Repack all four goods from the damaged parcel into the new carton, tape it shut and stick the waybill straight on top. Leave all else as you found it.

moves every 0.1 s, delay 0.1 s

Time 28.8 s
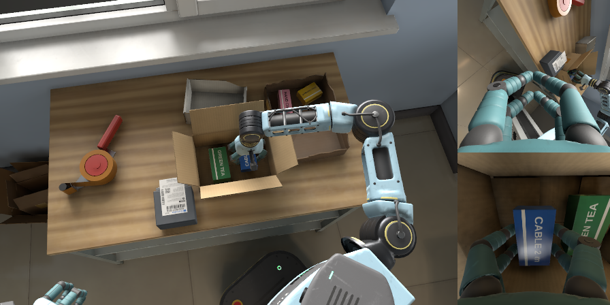C569 R518774355500600500401500485049t519469631i519534631m481534631r481468631e591700348 L413719250524582552534442574000t519505630i519492631m481493630r481506630e444702165

R502511499
hold
hold
R501500500
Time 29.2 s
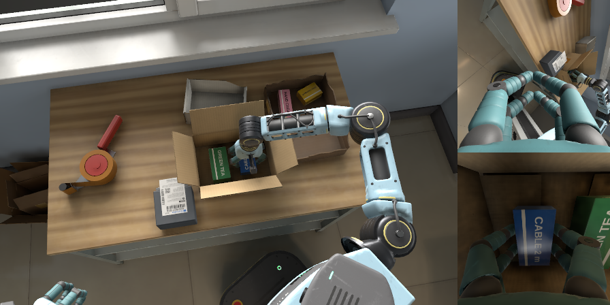C569 R518778354500600500401500485049t519469631i519534631m481534631r481468631e591702348 L413719250524582552534442574000t519505630i519492631m481493630r481506630e444702165

hold
Rt500507499i500488498m500489498r500510498
Rt500502500i500496500m500496500r500503500
Rt500499500i500501500m500501500r500499500
Rt500497500i500503500m500503500r500497500 Li500503498
Rt500495500i500505500m500505500r500495500
Rt500493500i500506500m500506500r500493500
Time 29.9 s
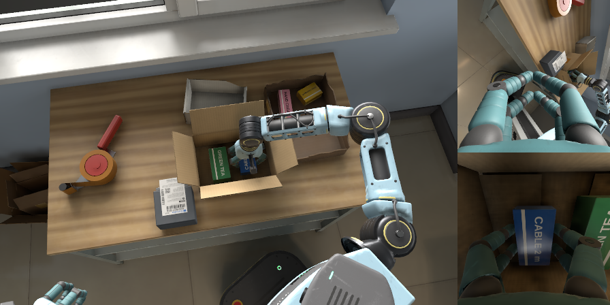C569 R518779354500600500401500485055t519466631i519536631m481536631r481466631e591702348 L413719250524582552534442574000t519505630i519492630m481493630r481506630e444702165

Rt500495500i500503500m500503500r500495500
hold
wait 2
R501497499
R501483499
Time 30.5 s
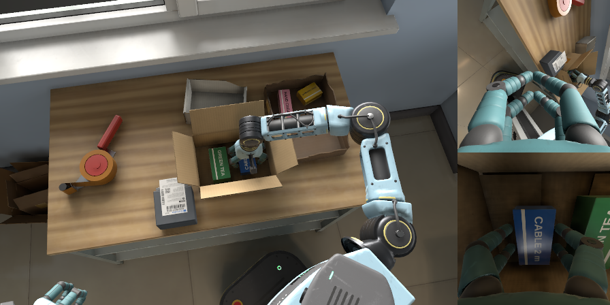C569 R518779354500600500401500485064t519460631i519540631m481540631r481460631e591702348 L413719250524582552534442574000t519505630i519492630m481493630r481506630e444702165

R501465500
R502444501e507477498
R503430502500501500500t500494500i500506500m500506500r500494500e508471497
R508423506499504500500t500482500i500518500m500518500r500482500
